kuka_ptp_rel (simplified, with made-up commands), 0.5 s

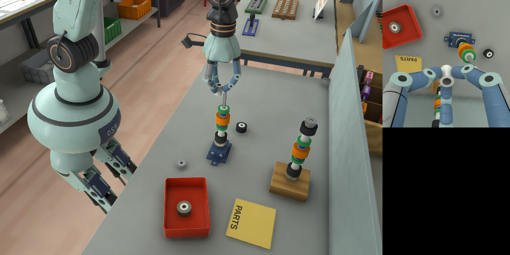R joints 5 11 92 1 68 -71, 469 -44 309, 1 0 -100, 42 91 0, 17, tips 0 -16 146, 15 8 146, -15 9 146. Torso joints 267. Base. Camera 621 -718 745, -25 72 -65, 94 33 1

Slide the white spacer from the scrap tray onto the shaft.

PTP_REL {A1 -6.88, A2 0.93, A3 0.50, A4 -1.29, A5 -1.79, A6 10.56}
GRIP(2.4)
